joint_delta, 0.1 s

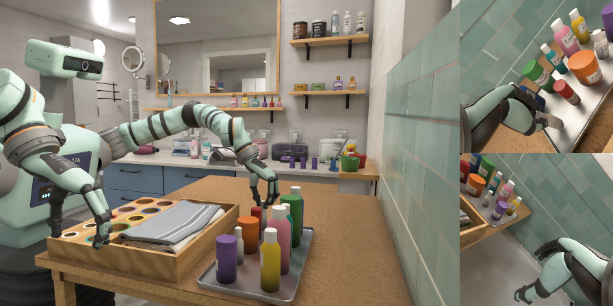R joints 108 101 -77 116 -116 79 -159, 530 -338 142, 0 0 -100, 100 0 0, 66, tips 13 0 104, 18 78 105, 3 78 105. L joints 120 51 -100 80 102 -60 65, 681 101 74, 0 0 -100, -98 21 0, 6, tips 12 -28 104, 18 -48 106, 3 -45 104. Torso joints 145. Base. Camera 859 -653 307, -33 93 -14, 94 33 0

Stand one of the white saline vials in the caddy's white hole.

R500500500500500500500499t500500500i500499500m500499500 L500500500500500500500494t502491498i499507497m500502499 B500500500
